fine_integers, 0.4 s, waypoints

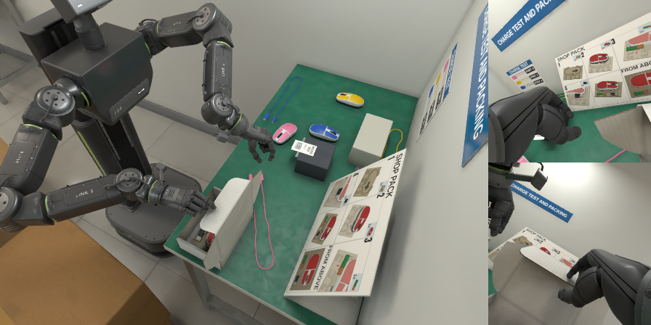R 589 -231 988, 68 26 -69, 71 0 70, 12, tips 12 24 104, 12 60 105, 5 37 59, -9 34 53, -18 33 48. L 651 -19 994, 32 -14 -94, -84 -49 -21, 9, tips 12 -24 105, 13 -54 105, 5 -37 63, -8 -34 55, -18 -33 50. Base. Camera 870 -538 1676, -30 55 -78, 88 48 -1
58899,-23082,98845,17263,19360,9974,1173,1232,2393,10439,1216,5985,10503,514,3668,5897,-854,3359,5325,-1840,3325,4776,65124,-1939,99368,-26255,15579,-5411,896,1243,-2402,10459,1268,-5447,10501,529,-3669,6260,-837,-3366,5517,-1806,-3259,4976,0,0,0

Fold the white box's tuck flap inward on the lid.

58596,-23479,101250,18481,20129,8927,1120,1256,2439,10448,1186,5570,10518,514,3669,6091,-854,3358,5485,-1784,3279,4922,65163,-2000,99342,-26254,15580,-5401,928,1217,-2392,10458,1252,-5490,10507,519,-3666,6229,-840,-3364,5566,-1786,-3264,5020,4,-2,0
